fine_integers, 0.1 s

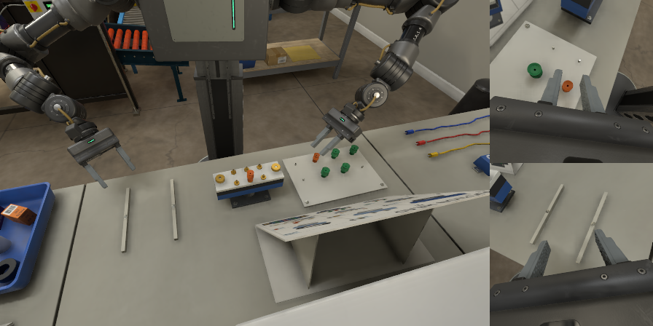R 469 -250 915, 53 55 -65, 71 -71 -1, 72. L 356 342 891, 35 -64 -69, -88 -48 0, 30. Camera 867 91 1429, -64 2 -76, 2 100 0
46941,-24961,91493,-23871,-9860,-11015,7220,35627,34181,89144,22039,-13091,9499,3030

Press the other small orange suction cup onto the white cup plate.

46957,-24955,91481,-23872,-9860,-11011,7220,35704,34330,87702,21899,-13128,9535,3030
